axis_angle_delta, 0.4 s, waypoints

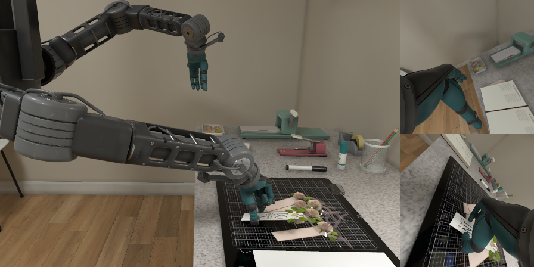R 712 -207 17, 29 -12 -95, 40 92 0, 18, tips 17 23 107, 17 69 108, 6 44 69, -10 41 61. L 576 299 259, 13 -10 -99, 12 -99 12, 96, tips 15 12 123, 21 -106 124, 4 -106 125, -13 -107 122. Camera 547 -973 458, 2 96 -28, 100 -1 2

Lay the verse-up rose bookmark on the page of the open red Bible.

right position: 0.0 0.0 6.8; gripper: 1.5; thumb: 0.0 0.2 -0.1; index: 0.0 -0.2 -0.1; middle: 0.0 0.0 0.0; ring: 0.0 0.0 0.1
left position: 0.0 0.0 0.0
